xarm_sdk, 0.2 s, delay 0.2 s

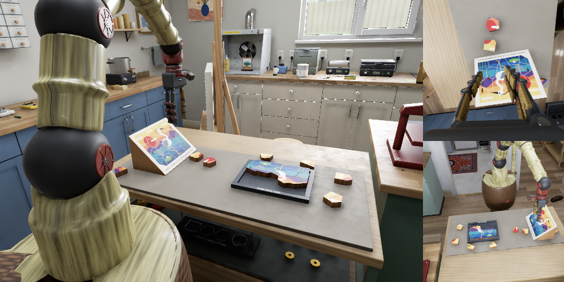R 695 -16 1045, 0 -1 -100, -90 44 0, 57. Base. Camera -326 -277 1359, 92 11 -38, 11 -99 -3
arm.set_servo_cartesian([694.8, -16.3, 1044.8, -180.0, -0.5, -116.2])
arm.set_gripper_position(365)
base.move(0.0, 0.0, 0.0)

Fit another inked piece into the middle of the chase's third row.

arm.set_servo_cartesian([750.3, 89.4, 1055.3, -179.8, -0.1, -123.9])
base.move(0.0, -0.2, 0.0)
